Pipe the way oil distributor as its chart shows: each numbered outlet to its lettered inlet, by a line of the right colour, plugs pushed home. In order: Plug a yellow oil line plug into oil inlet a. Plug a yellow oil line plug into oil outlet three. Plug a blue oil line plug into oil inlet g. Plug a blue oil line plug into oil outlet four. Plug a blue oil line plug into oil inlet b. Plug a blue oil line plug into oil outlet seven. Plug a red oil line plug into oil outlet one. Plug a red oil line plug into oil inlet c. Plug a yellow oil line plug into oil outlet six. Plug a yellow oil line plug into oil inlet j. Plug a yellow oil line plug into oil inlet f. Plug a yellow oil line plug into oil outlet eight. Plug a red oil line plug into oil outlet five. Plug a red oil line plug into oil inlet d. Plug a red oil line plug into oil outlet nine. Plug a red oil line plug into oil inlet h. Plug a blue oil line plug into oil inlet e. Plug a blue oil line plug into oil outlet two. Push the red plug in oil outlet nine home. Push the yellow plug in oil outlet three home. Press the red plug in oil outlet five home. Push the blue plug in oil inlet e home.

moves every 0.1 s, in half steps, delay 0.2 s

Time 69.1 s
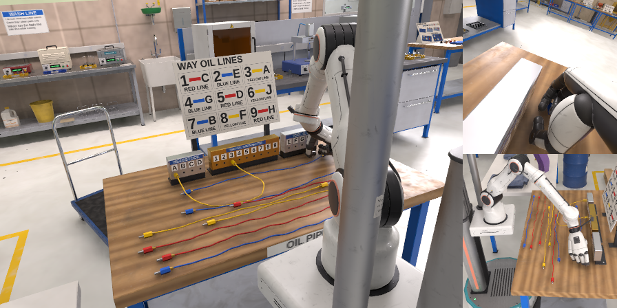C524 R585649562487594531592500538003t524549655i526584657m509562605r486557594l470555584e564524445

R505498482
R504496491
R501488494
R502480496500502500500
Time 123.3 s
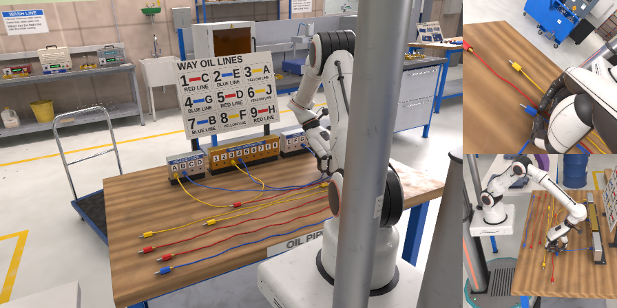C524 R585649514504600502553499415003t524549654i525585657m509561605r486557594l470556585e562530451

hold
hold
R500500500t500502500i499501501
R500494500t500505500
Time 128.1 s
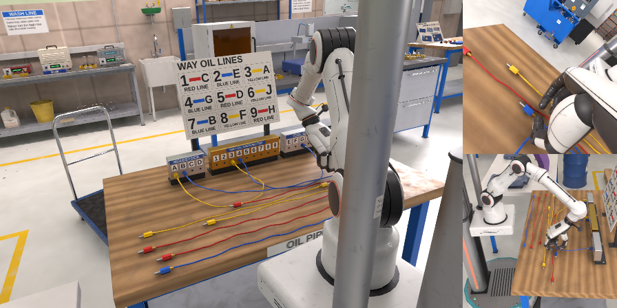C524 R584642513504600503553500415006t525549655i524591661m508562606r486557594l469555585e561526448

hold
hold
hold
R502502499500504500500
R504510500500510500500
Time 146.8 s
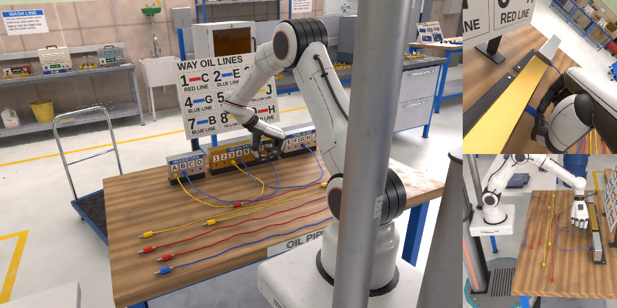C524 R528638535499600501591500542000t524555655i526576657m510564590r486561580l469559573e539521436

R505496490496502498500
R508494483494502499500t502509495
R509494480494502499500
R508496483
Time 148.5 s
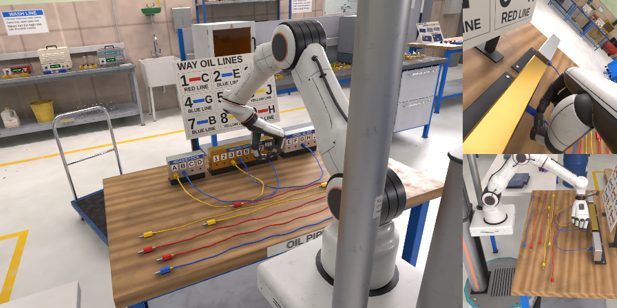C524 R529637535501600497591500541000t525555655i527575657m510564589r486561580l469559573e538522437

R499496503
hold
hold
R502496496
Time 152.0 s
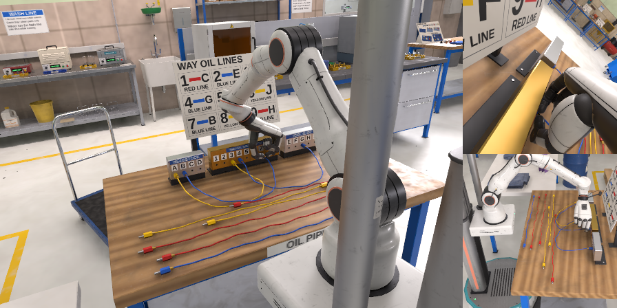C524 R527637539501600498591500541001t523550655i526582656m510563592r486560581l469558574e537525440

R502498496t501500500i500498501m499500508r500500503l500500502
R501498494i500497500m500500503
R505496492i500498500m500500503r500500503l500500502
R509494487r500500503l501500502
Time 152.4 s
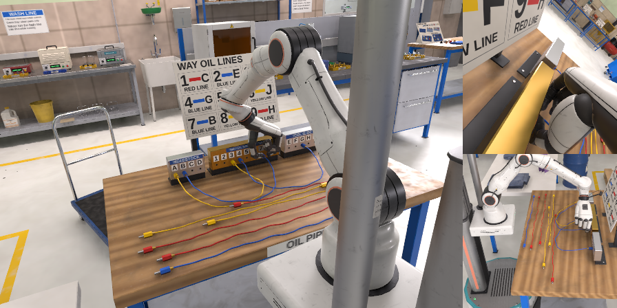C524 R527637539501600498591500541003t524549655i525585657m509562603r486558589l469556580e537525440

R520482480500504500500l501500502
R534466471500510500500r500499502l501500502
R552460474500518500500m500500501r500499502l500500502
R571470481500530500500l500499502
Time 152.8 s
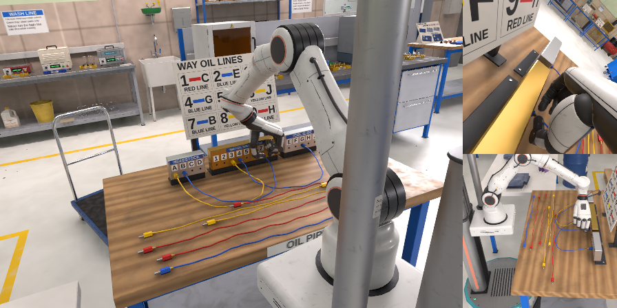C524 R530635536501600498592500539002t524550655i525585657m509562605r486558592l469556582e540521436

R582484488500536500500
R585492492500538500500
R584498494502538499500l501500500
R585502496502538499500
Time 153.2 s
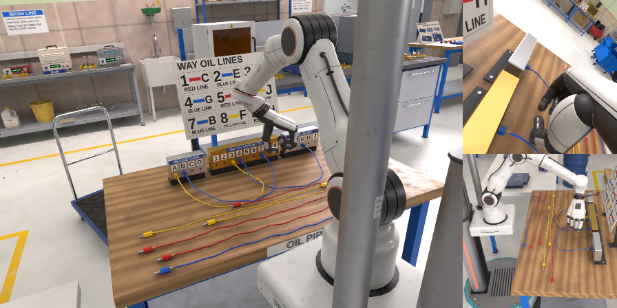C524 R545629533499600499599501517002t524550655i525585657m509561605r486557594l469555585e546519436

R586502498502538499500
R584502499502538499500
R583504497499538498500
R586502498501538497500
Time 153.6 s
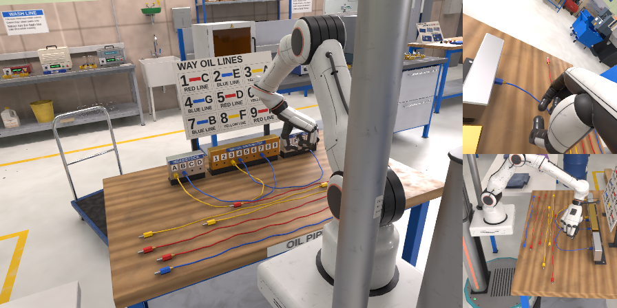C524 R564630532499600501599501488002t524550655i525584657m509561605r486557594l470556585e552521440

R584504499502538499500
R584502499502538499500
R583504497501536497500
R583502497501536497500
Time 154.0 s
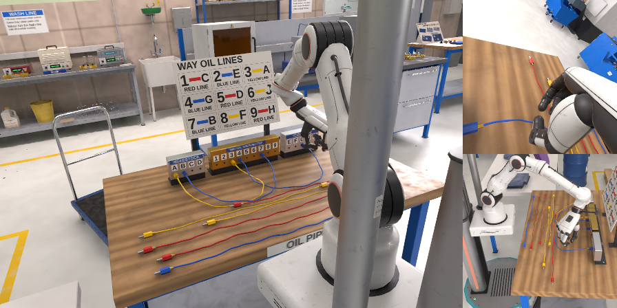C524 R583631532499600502591501459002t524550655i525584657m509561605r486557594l470556585e559525446

R583504497501538497500
R586504498502538499500
R583506497502538499500
R582508495501538497500
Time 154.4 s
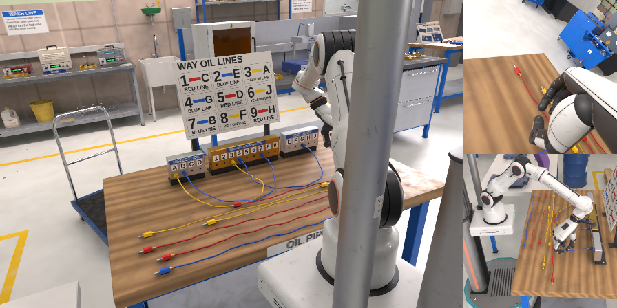C524 R601632532501600502575501434002t524550655i525584657m509561605r486557594l470556585e568532453

R582516495501536497500
R579522495502536496500
R568526492502534496500
R554528492502526499500
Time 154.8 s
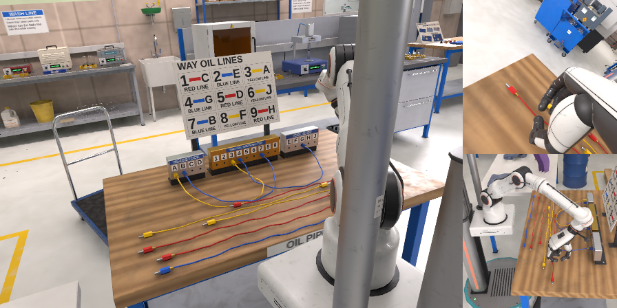C524 R617634532502600502556501417002t524550655i525584657m509561605r486557594l470556585e576539457

R540526492502518499500
R526522493
R511512495502502499500
hold
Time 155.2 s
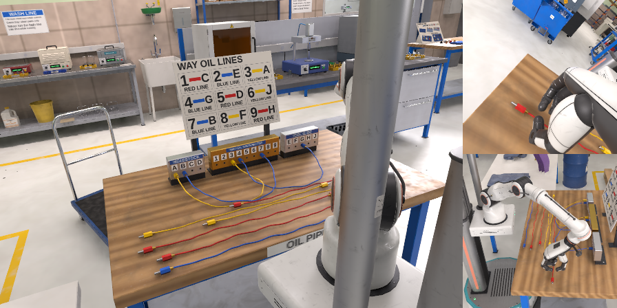C524 R631641530504600502537501407002t524550655i525584657m509561605r486557594l470556585e585550462

hold
hold
hold
hold
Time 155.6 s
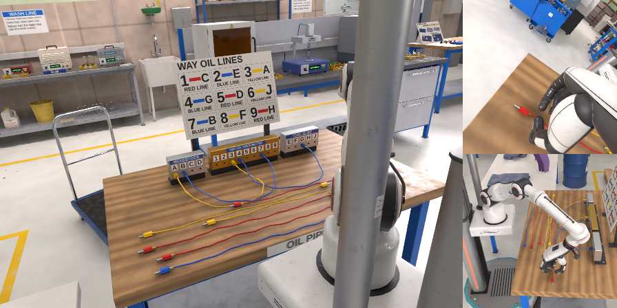C524 R632642530504600503537501407002t524550655i525584657m509561605r486557594l470556585e585550462

hold
R498498497
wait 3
R503504498
R508512497499500498500
R511522498
R509528499
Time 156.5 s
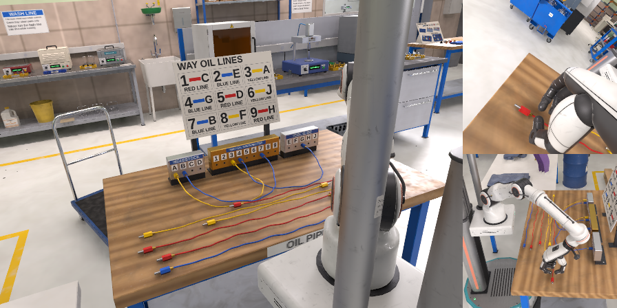C524 R633644530505600502537500407002t524550655i525584657m509561605r486557594l470556585e585551462

R505524497500500500500
R501516497
R499506498
R499502498
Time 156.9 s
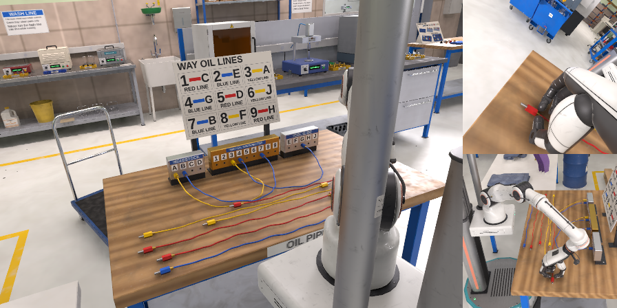C524 R634649530505600502537500407002t524550655i525584657m509561605r486557594l470556585e586554464

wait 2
R499496498t500505500i500495500
R499492498
R499492498i501495500
Rt500504500i501495500
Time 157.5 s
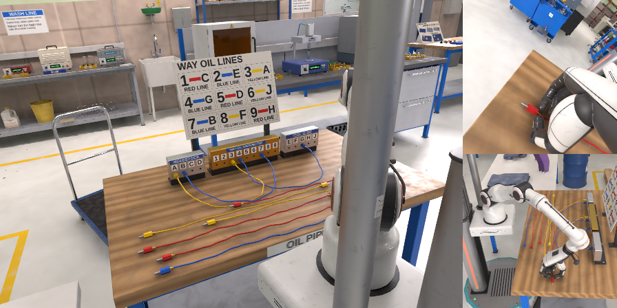C524 R634649530505600502537500407000t524553655i526581657m509561605r486557594l470556585e586554464

R501496497i501495500
Rt500499500i500498500
Rt500501498i500498498m500500499r500500499l500500499
R498496497t500503497i500497497m500500496r500500496l500500497
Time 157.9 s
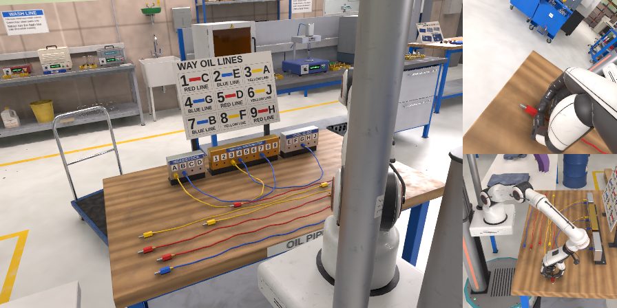C524 R634648530505600502537500407000t524555655i526578658m509561605r486557594l470556585e586554463

R498492497t501505498i501496498l500500496
R499488498m500500496r500500496l501501496
R499478498m500500495r500500496l501501496
R499468498r500500496
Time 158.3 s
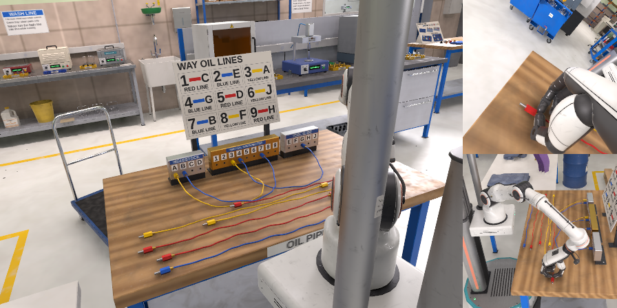C524 R634647530505600502537500407000t524556654i527576656m509562601r486557590l470556581e586553463

R500462496m500500496r500501496l500501497
R500464496m500500496r500501496l500501497
R501476497m500500496r500501496l500501497
R499492498m500501496r499501497l500501497
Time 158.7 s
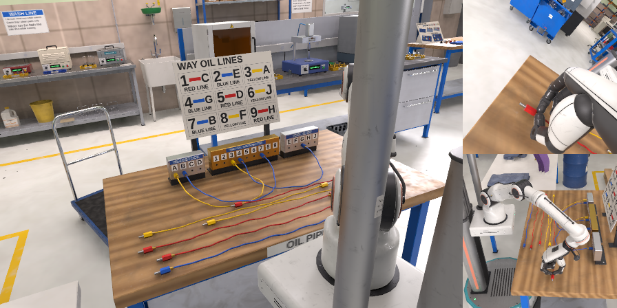C524 R634640530505600502537500407000t525556655i527577657m509562596r486558585l470557576e585550462

Rt501505498i500496498m500501497r499501498l500501498
Rt501504498m500501497r499502498
Rm500501498
Rm500501499r500502499
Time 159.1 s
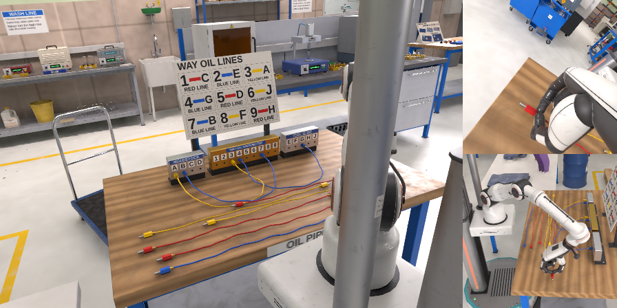C524 R634639530505600502537500407000t525556655i526576656m509563591r486559581l469559573e585550462

R491496494500498500500
R479494492500496500500
R456490487500488500500
R435486479500480500500
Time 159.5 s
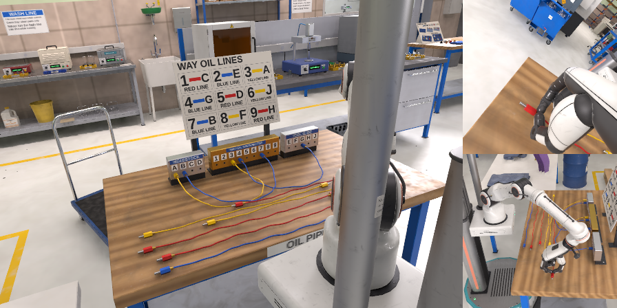C524 R632639530505600502538500408000t525556655i526576656m509564590r486561581l469559573e584548461

R412482473500472500500t500505497
R401482470500468500500i501495498
R395480469498466501500t500506497r500500499l500501499
R394480467498466501500t501507497i501494497m500500499
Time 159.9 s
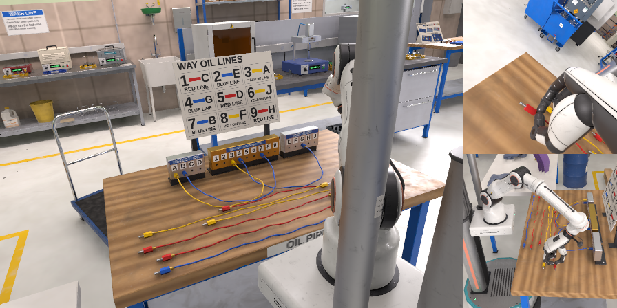C524 R614636525504600503556500417000t525556655i526576656m509564590r486561581l469559573e574533453

R397482468498466501500t501508496i501493496
R394484467498466501500t501509496i501492496
R397484468498468501500
R395484469499466503500i502492496r499501499
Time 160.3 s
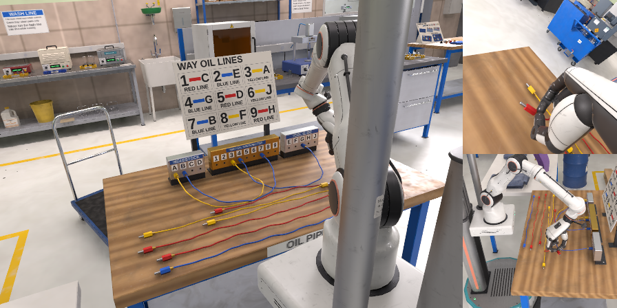C524 R591633518504600504576500435000t524557655i526576657m509564589r486561580l469560572e562521442

R394486470499466503500t502509495
R394490467497466502500
R397492468497466502500
R395492469499466503500
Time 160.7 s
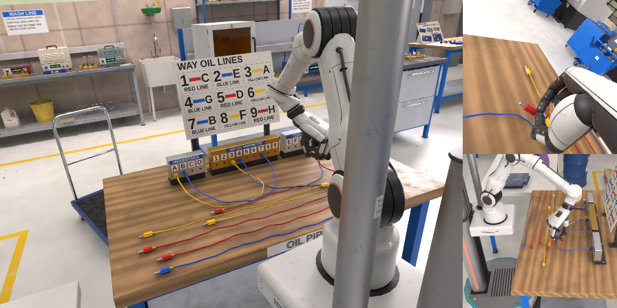C524 R568630512502600504590500457000t525557655i527576657m509564589r485561579l468560572e553515432

R395494469499466503500
R398496470498466501500
R396498471498466501500
R395498472498466504500
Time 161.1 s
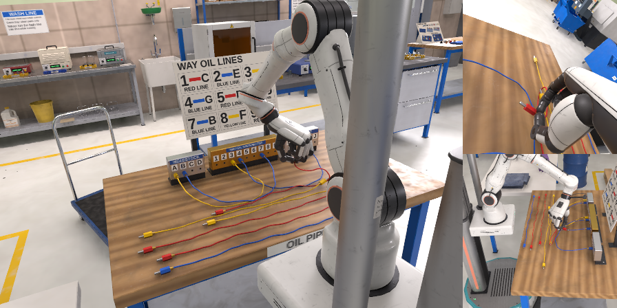C524 R544630505502600504599499483000t525557655i527576657m509564589r485561579l468560572e546512424

R396500471498466504500
R398502470499466503500
R396502471499466503500
R396502471499466503500
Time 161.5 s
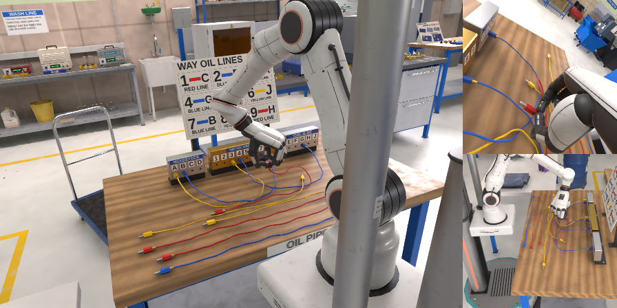C524 R521630499501600503600499509000t525557655i527576657m509564589r485561579l468560572e539511418

R403502474498468501500
R415500478497472502500
R438500485498480504500
R463500490500488504500
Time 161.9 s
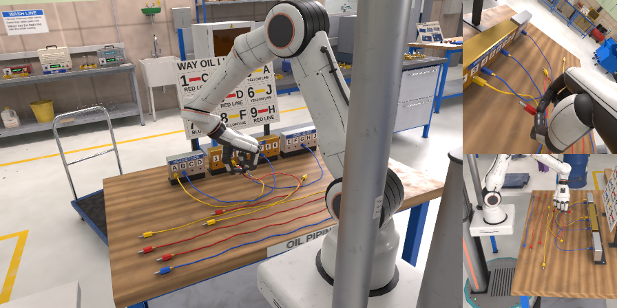C524 R499630493501600502594499533000t525557655i527576657m509564589r485561579l468560572e532512415

R482500495499494503500
hold
R503498501499500503500t501506496i500495497
Rt501504497i500497498
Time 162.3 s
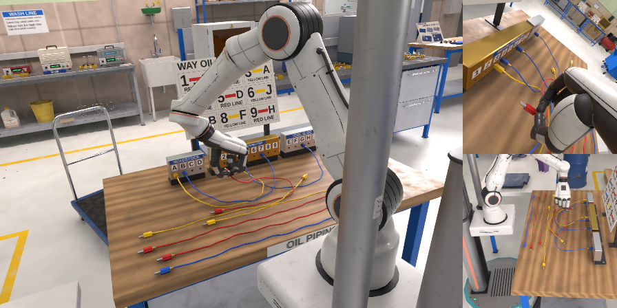C524 R493631491500600502592499539000t525557655i527576657m509564589r485561579l468560572e530513414

hold
R499502510m500500501r500500501l501499501
R493506523497500499500
R485514547491500496500
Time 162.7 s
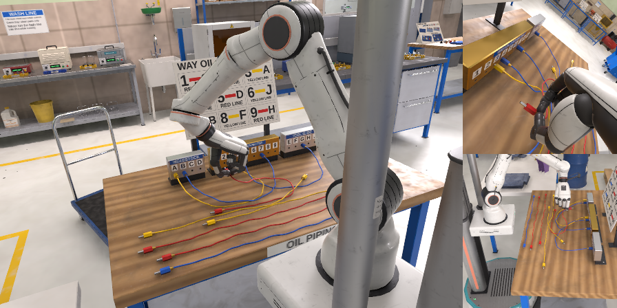C524 R493631492499600502592500539000t525557654i527576656m509564589r485561579l468560572e530513415

R478522573488500496500
R477524576490500495500t501506497i501496498
R481518559i501495498r500500499
R488510534500500500500t501507496i501494497m500500499l500500499
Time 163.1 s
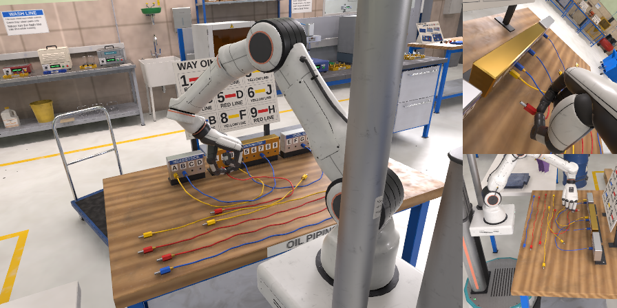C524 R488635506503600493592500538000t525557654i527576656m509564590r485561580l469559573e522523427

R495502515501500502500t501508496i501493497
R500498504
Rt500506497i500496498r500501499l501501500
R502498499t500504498i500497499
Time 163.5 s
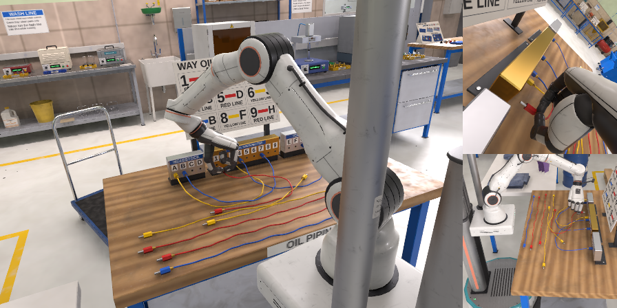C524 R486637511503600492592500538000t525557655i527576657m509564589r486561580l468559572e520527431

Rm500500501r500501500
Rr500500501l501499501
Rt501505498
R503498501
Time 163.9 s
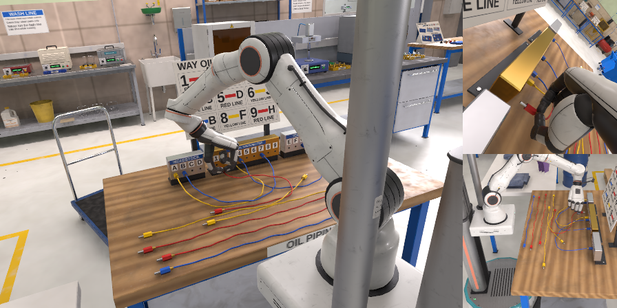C524 R486637511503600493592500538000t525557655i526576657m509564589r486562580l469560572e520527431

R506498501
hold
hold
R496500505
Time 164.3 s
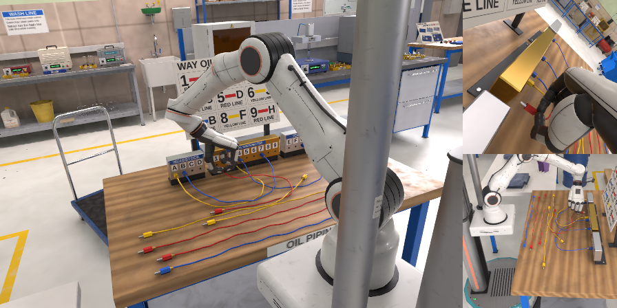C524 R487637511503600493592500538000t525557655i526576657m509564590r486561580l469559573e520527431

R489500512
R490500518
R493500519
R496498517i501496498
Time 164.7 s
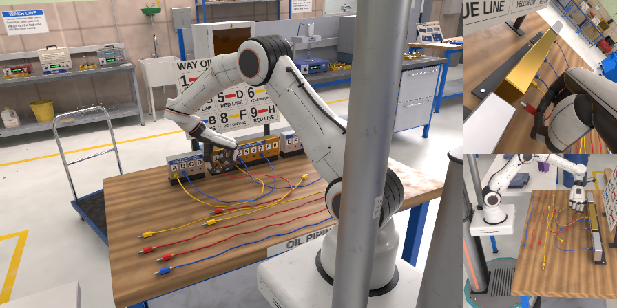C524 R485637513503600493592500538000t525557655i526576657m509564590r486561580l469559573e519529432

R497498511
hold
hold
R502498499
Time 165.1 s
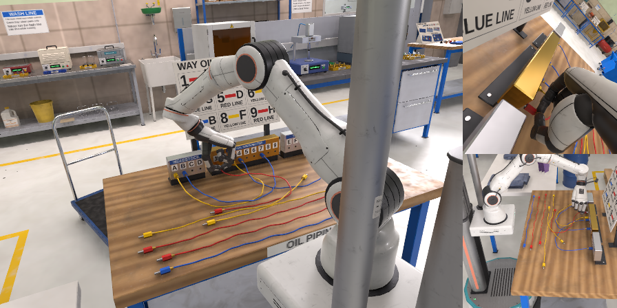C524 R484637516503600493592500538000t525557655i527576657m509564590r486561580l469559573e518531434

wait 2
R501498502
R499498506
R497498511
R497498514t501506497i501495497
R497498514i501494497r500500499
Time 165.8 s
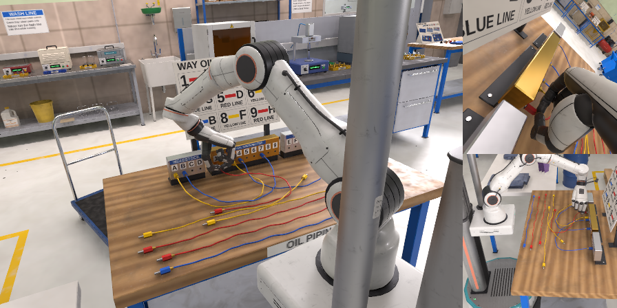C524 R483637517503600493592500538000t524557655i527576657m509564590r486561580l469559573e517532435

R497498514t502508496i501493496l500501499
R496496512i501492496m500500499
R496496512t503509495i502491495
Rt503510495
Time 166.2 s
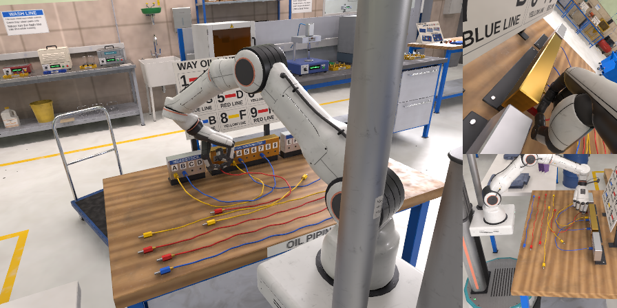C524 R483637519503600493593500538000t524557655i526577657m509564590r486561580l469559572e517533436

hold
hold
Rt501505497i501495497
Rt500499500i500499500
Ri500501500
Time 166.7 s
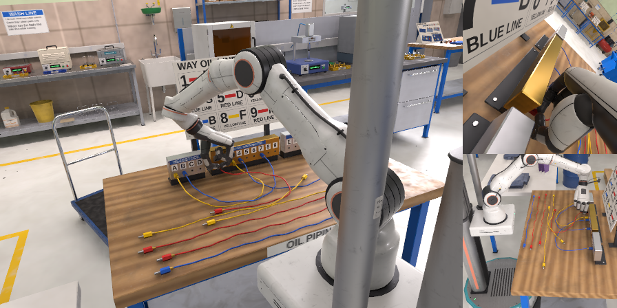C524 R482637520503600493593500538000t524557655i526577657m509564589r486561580l468560572e517534436

Rt500498500i500502500
Rt500497500i500502500
Rt501497500i500503500
Rt501493500i499507499m500499506r500497504l501498504
Rm500499508r500496505
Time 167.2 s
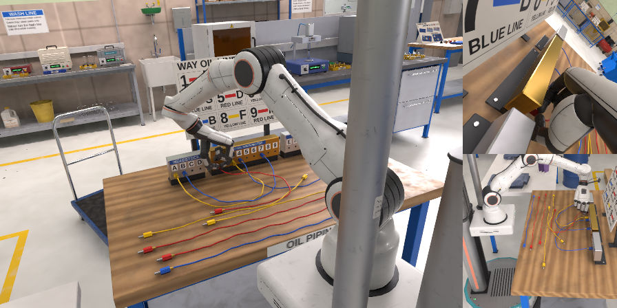C524 R482637520503600493592500538000t523554655i526580658m509564589r486561580l468560572e516534436

Rt500497499m500499508r500498509l501497508
Ri500499500m499500509r500499505l500499505
R502498496t500501500m499500508r500500503l500500504
R504498495t500501500m500499505r500500503l501500502
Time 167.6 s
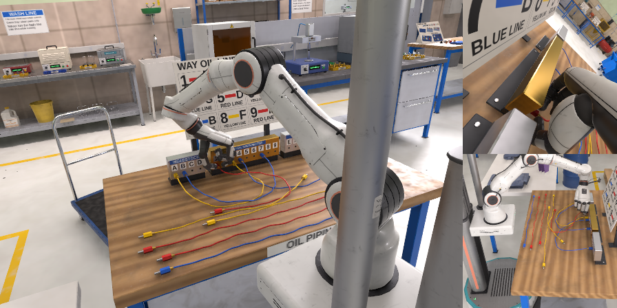C524 R482637520503600493592500538004t524549655i525586657m509562599r486558588l469556580e516534437

R504494488m500500503r500500503l501500502
R507486477r500500503l500500502
R504476465500492500500r500500503l500500502
R499466458503482501500
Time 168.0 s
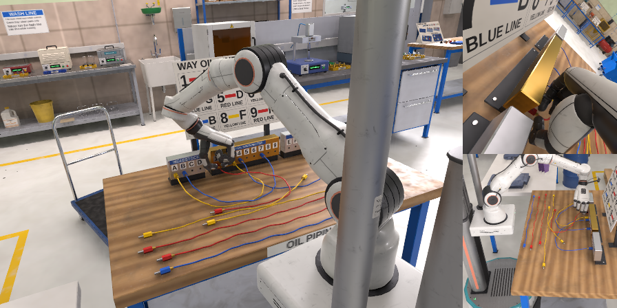C524 R483636518503600493592500538002t524549655i525584657m509561604r486557591l469557582e517532435

R499468453503472501500m500500501l501499501
R498478452503466501500l501499501
R501488452501464502500
R502492451501464502500
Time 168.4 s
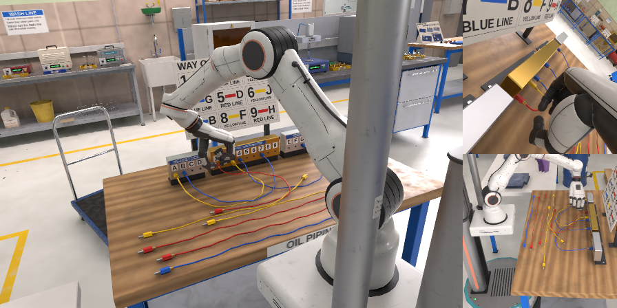C524 R482630508503600496583500556002t524550655i525584657m509561605r486557593l470556584e523521424

R504494450501462502500
R502498451502462503500
R504500450502464503500
R504500450502464503500
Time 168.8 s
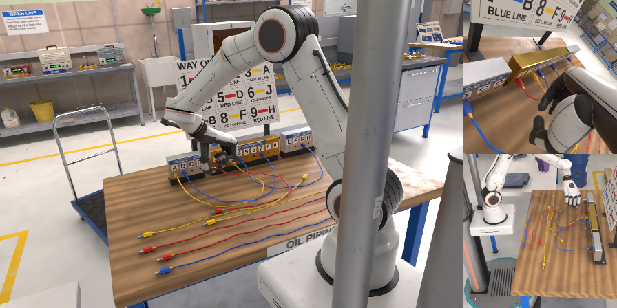C524 R482630498503600498563500578002t524550655i525584657m509561605r486557593l470555584e531512413

R505498452502462503500
R505500452502462503500
R502502451500464504500
R503502453500464504500
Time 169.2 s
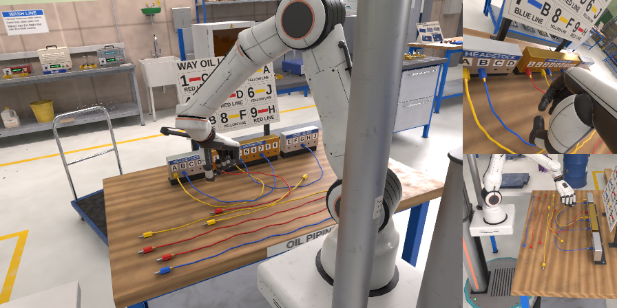C524 R482630487501600501537499593002t524550655i525584657m509561605r486557593l470555584e540506403

R502502451500462504500
R502504451500462504500
R501504452498464504500
R499504453498464504500
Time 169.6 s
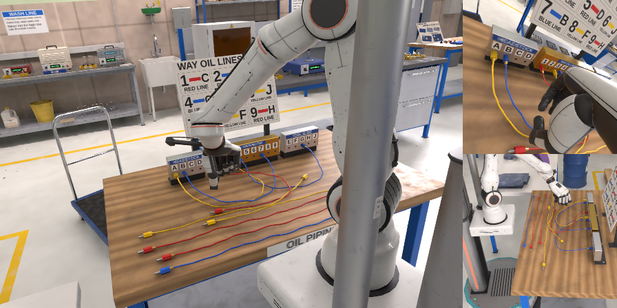C524 R482631477498600502509498600002t524550655i525584657m509561605r486557593l470555584e550503395

R497506454499464506500
R495508458499466506500
R494508464498472504500
R492506469498484501500
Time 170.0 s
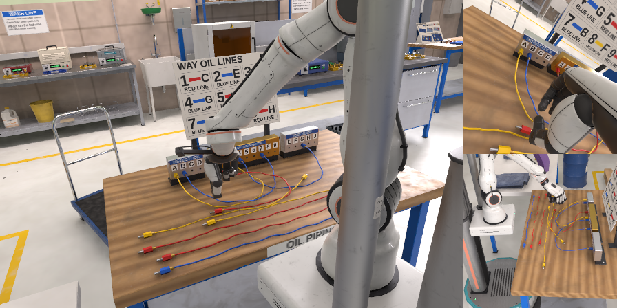C524 R481633466495600501482499598002t524550655i525584657m509561605r486557593l470555584e558501389

R492506479498494501500
hold
hold
R503498501
